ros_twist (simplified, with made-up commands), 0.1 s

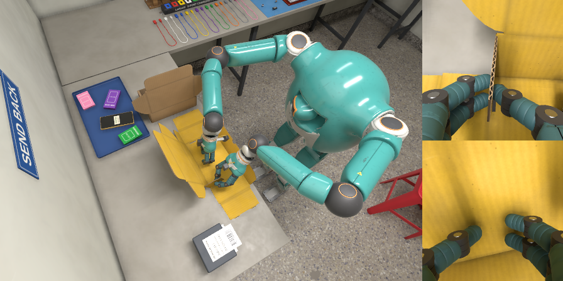R 560 -90 20, 13 3 -99, 20 98 5, 24, tips 0 -20 145, 12 21 147, -12 21 147. L 574 42 52, 61 -2 -80, -1 -100 2, 0, tips 0 6 145, 12 -8 146, -12 -9 147. Base. Camera 793 280 956, -28 -40 -88, -87 50 5

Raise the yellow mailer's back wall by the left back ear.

right_twist: {linear: {x: 0.000, y: 0.000, z: 0.000}, angular: {x: 0.00, y: 0.00, z: 0.00}}
right_gripper: {position: 0.038}
right_thumb: {thumb_x: 0.000, thumb_y: 0.000, thumb_z: 0.000}
right_index: {index_x: 0.000, index_y: 0.000, index_z: 0.000}
right_middle: {middle_x: 0.000, middle_y: 0.000, middle_z: 0.000}
left_twist: {linear: {x: -0.038, y: -0.002, z: -0.052}, angular: {x: 0.03, y: -0.11, z: 0.00}}
left_gripper: {position: 0.000}
left_thumb: {thumb_x: 0.000, thumb_y: 0.000, thumb_z: 0.000}
left_index: {index_x: 0.000, index_y: 0.000, index_z: 0.000}
left_middle: {middle_x: 0.000, middle_y: 0.000, middle_z: 0.000}
cmd_vel: {linear: {x: 0.000, y: 0.000}, angular: {z: 0.00}}
